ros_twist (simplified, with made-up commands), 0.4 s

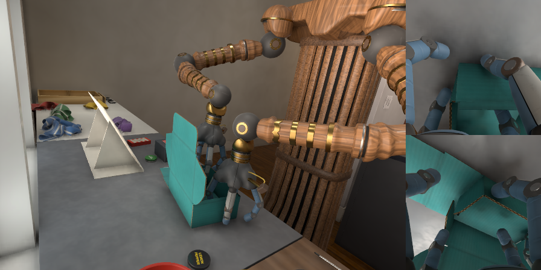R 567 -67 942, 13 -5 -99, 42 91 1, 135, tips 0 -77 179, 50 1 177, 0 77 179, -80 0 179. L 594 146 884, 5 0 -100, 74 67 4, 71, tips 0 30 186, 60 -1 175, 8 -61 175, -39 -1 180. Base. Camera 1061 598 1323, -57 -77 -29, -82 56 11

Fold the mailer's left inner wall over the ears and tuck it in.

right_twist: {linear: {x: 0.000, y: 0.000, z: -0.004}, angular: {x: 0.00, y: 0.00, z: 0.00}}
right_gripper: {position: 0.136}
right_thumb: {thumb_x: 0.000, thumb_y: 0.000, thumb_z: 0.000}
right_index: {index_x: 0.031, index_y: -0.003, index_z: 0.005}
right_middle: {middle_x: 0.000, middle_y: 0.000, middle_z: 0.000}
right_ring: {ring_x: 0.000, ring_y: 0.000, ring_z: 0.000}
left_twist: {linear: {x: 0.000, y: 0.000, z: 0.000}, angular: {x: 0.00, y: 0.00, z: 0.00}}
left_gripper: {position: 0.069}
left_thumb: {thumb_x: 0.000, thumb_y: 0.000, thumb_z: 0.000}
left_index: {index_x: 0.000, index_y: 0.000, index_z: 0.000}
left_middle: {middle_x: 0.000, middle_y: 0.000, middle_z: 0.000}
left_ring: {ring_x: -0.012, ring_y: -0.005, ring_z: 0.006}
cmd_vel: {linear: {x: 0.000, y: 0.000}, angular: {z: 0.000}}
